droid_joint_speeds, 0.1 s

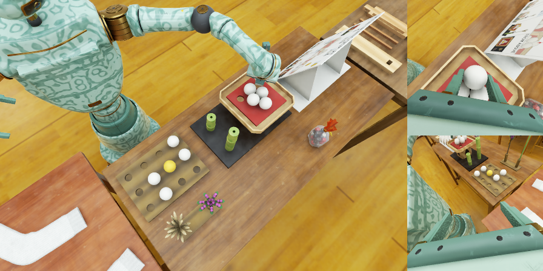R joints 61 51 0 139 -104 120 -34, 309 -179 329, 20 71 -68, 97 -25 2, 110. L joints 112 66 -106 55 121 -133 -11, 425 676 176, -32 34 -88, 71 71 1, 49. Torso joints 318. Base. Camera 847 219 945, -35 16 -92, 43 90 0

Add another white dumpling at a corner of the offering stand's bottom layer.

[0.02, -0.01, 0.00, 0.01, 0.00, 0.00, 0.02, 0.00, -0.21, 0.05, 0.02, 0.09, -0.13, 0.29, -0.06, 0.58, 0.000, 0.000, 0.000, 0.00]
